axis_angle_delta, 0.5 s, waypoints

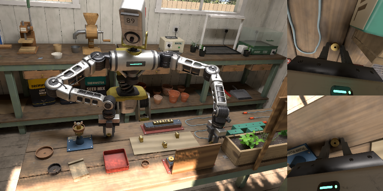R 336 -194 837, 0 0 -100, 12 99 0, 34. L 515 364 838, 0 0 -100, 100 0 0, 34. Base. Camera 1263 -335 1616, -83 29 -48, 28 96 9

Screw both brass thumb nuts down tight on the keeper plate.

right position: -0.1 0.1 1.4; rotation: -0.02 -0.02 1.00 0.5; gripper: 0.0
left position: -0.1 -0.1 1.4; gripper: 0.0
base: 0.0 0.0 0.0
